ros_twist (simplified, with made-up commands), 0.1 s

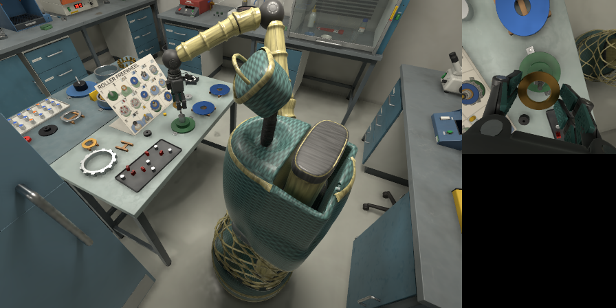R 619 -123 157, 1 0 -100, -87 50 0, 69. Base. Camera -162 536 837, 38 -56 -74, -82 -57 2

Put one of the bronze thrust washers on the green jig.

twist: {linear: {x: -0.003, y: -0.004, z: -0.140}, angular: {x: -0.01, y: 0.01, z: 0.03}}
gripper: {position: 0.059}
cmd_vel: {linear: {x: 0.000, y: 0.000}, angular: {z: 0.00}}
